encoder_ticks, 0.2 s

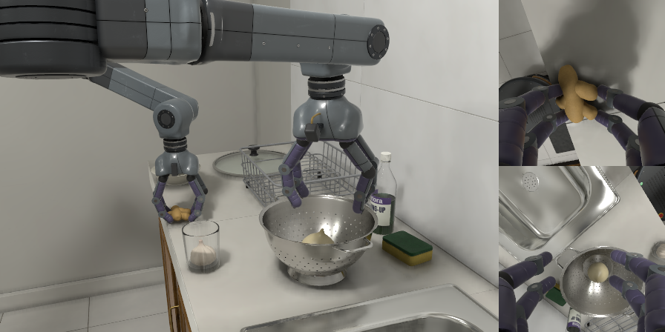R joints 93 33 -102 55 -82 80 61, 766 -212 218, 5 1 -100, -77 64 -3, 88, tips 22 -54 176, 22 53 176, -22 53 176, -22 -53 176. L joints 74 58 -100 91 -99 67 20, 562 260 20, 0 0 -100, 96 -27 0, 48, tips 22 31 176, 22 -36 176, -22 -27 176, -22 30 176. Torso joints 743. Camera 426 -915 535, 26 91 -32, 96 -28 -3
3109,2427,886,2678,1111,2963,2744,88,22,-54,176,22,53,176,-22,53,176,-22,-53,176,2890,2708,915,3081,921,2815,2271,48,22,31,176,22,-36,176,-22,-27,176,-22,30,176,743

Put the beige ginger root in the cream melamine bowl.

3109,2429,887,2680,1111,2963,2745,88,22,-53,177,22,54,176,-22,54,176,-22,-53,176,2926,2732,908,3105,939,2836,2264,33,22,18,173,22,-20,172,-22,-11,171,-22,13,171,743
